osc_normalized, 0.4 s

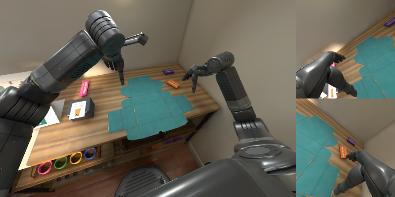R 457 -424 953, -4 3 -100, 100 -8 -4, 96, tips 15 -12 123, 21 106 124, 4 106 125, -13 107 122, -28 104 102. L 502 -43 1082, 0 0 -100, -100 0 0, 96, tips 15 12 123, 21 -106 124, 4 -106 125, -13 -107 122, -28 -104 102. Base. Head -19 46. Camera 93 -30 1367, 62 -23 -75, -33 -94 1

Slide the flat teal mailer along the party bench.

[0.117, 0.236, -0.338, -0.023, 0.068, -0.013, -1.00, 0.000, 0.000, 0.000, 0.000, 0.000, 0.000, 0.000, 0.000, 0.000, 0.000, 0.000, 0.000, 0.000, 0.000, 0.000, 0.001, 0.002, 0.000, 0.000, 0.000, 0.000, -1.00, 0.000, 0.000, 0.000, 0.000, 0.000, 0.000, 0.000, 0.000, 0.000, 0.000, 0.000, 0.000, 0.000, 0.000, 0.000, 0.000, 0.000, 0.000, 0.000, 0.000]
